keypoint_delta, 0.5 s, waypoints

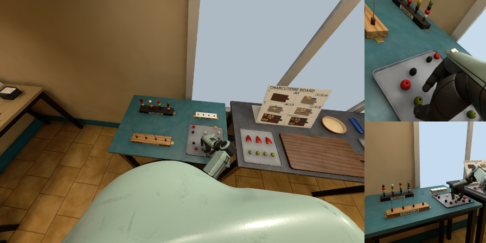R 155 878 369, -13 99 -4, -32 0 95, 17, tips 20 31 148, 20 82 150, 8 52 89, -13 48 80. Base. Camera 927, 0 83 56, 100 0 0

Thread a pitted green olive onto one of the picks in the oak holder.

R499523501501499495499499504t500500500i500500500m500500500r500500500 B500500500
